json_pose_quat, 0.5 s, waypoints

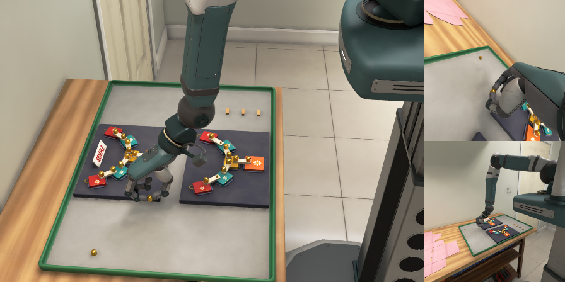R 539 233 53, -2 11 -99, 96 27 1, 2, tips 18 34 106, 18 57 108, 6 44 68. Base. Camera 317 1045 945, 8 -75 -66, -100 -10 -1
{"arm": {"position": [0.539, 0.233, 0.053], "rotation": [0.042, -0.604, -0.795, -0.035], "gripper": 0.002, "thumb": [0.018, 0.034, 0.106], "index": [0.018, 0.057, 0.108], "middle": [0.006, 0.044, 0.068]}, "base": [0.000, 0.000, 0.000]}

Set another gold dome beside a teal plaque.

{"arm": {"position": [0.435, 0.152, 0.052], "rotation": [0.042, -0.635, -0.771, -0.034], "gripper": 0.000, "thumb": [0.018, 0.036, 0.105], "index": [0.019, 0.055, 0.107], "middle": [0.006, 0.044, 0.069]}}
